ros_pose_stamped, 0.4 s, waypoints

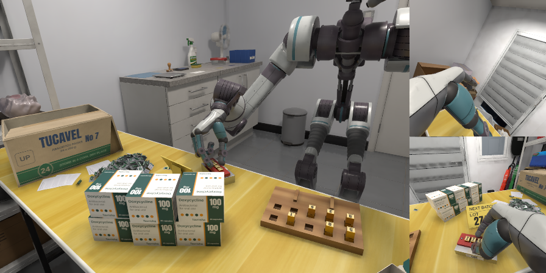R 802 -275 49, 34 45 -83, 81 -59 1, 6, tips 22 39 153, 24 77 154, 9 54 92. L 701 122 468, 76 -48 -44, -59 -79 -15, 119, tips 21 14 152, 30 -130 154, 6 -130 154. Camera 1383 66 396, -78 -50 -37, -52 85 -5
right_pose: {position: {x: 0.8016, y: -0.2745, z: 0.0491}, orientation: {x: -0.851, y: -0.435, z: -0.264, w: 0.129}}
right_gripper: {position: 0.0056}
right_thumb: {thumb_x: 0.0222, thumb_y: 0.0393, thumb_z: 0.1530}
right_index: {index_x: 0.0237, index_y: 0.0766, index_z: 0.1544}
right_middle: {middle_x: 0.0089, middle_y: 0.0540, middle_z: 0.0921}
left_pose: {position: {x: 0.7013, y: 0.1217, z: 0.4679}, orientation: {x: 0.792, y: -0.307, z: 0.518, w: 0.103}}
left_gripper: {position: 0.1190}
left_thumb: {thumb_x: 0.0214, thumb_y: 0.0136, thumb_z: 0.1519}
left_index: {index_x: 0.0299, index_y: -0.1297, index_z: 0.1536}
left_middle: {middle_x: 0.0058, middle_y: -0.1302, middle_z: 0.1545}

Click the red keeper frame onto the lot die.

right_pose: {position: {x: 0.8014, y: -0.2745, z: 0.0304}, orientation: {x: -0.852, y: -0.436, z: -0.261, w: 0.127}}
right_gripper: {position: 0.0003}
right_thumb: {thumb_x: 0.0228, thumb_y: 0.0504, thumb_z: 0.1502}
right_index: {index_x: 0.0252, index_y: 0.0656, index_z: 0.1515}
right_middle: {middle_x: 0.0089, middle_y: 0.0538, middle_z: 0.0887}
left_pose: {position: {x: 0.7016, y: 0.1216, z: 0.4674}, orientation: {x: 0.792, y: -0.307, z: 0.518, w: 0.104}}
